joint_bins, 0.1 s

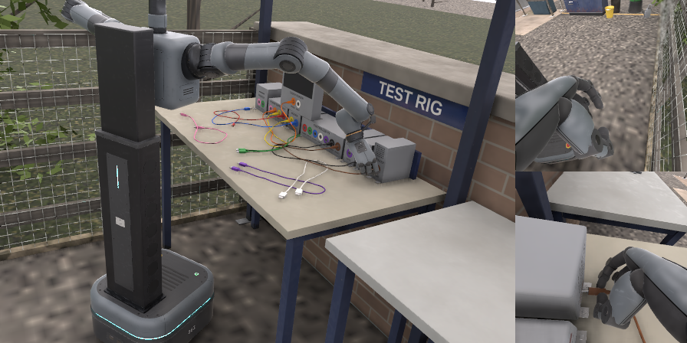R joints 61 106 -110 72 -95 46 -43, 339 -759 875, 39 -16 -91, -71 -68 -18, 0, tips 16 33 108, 25 54 109, 6 45 64, -14 43 56. L joints 86 110 -107 120 -86 102 44, 281 439 992, 5 47 -88, 97 18 15, 18, tips 17 -22 108, 26 -71 109, 6 -44 74, -13 -41 66. Torso joints 677. Base. Camera -1251 -1208 1568, 79 46 -41, 53 -85 7

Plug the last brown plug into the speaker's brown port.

128 129 128 129 127 129 128 1 128 129 127 128 127 127 128 128 128 128 128 128 128 128 128 128 128 128 128 49 128 128 128 128 128 128 128 128 128 128 128 128 128 128 128 128
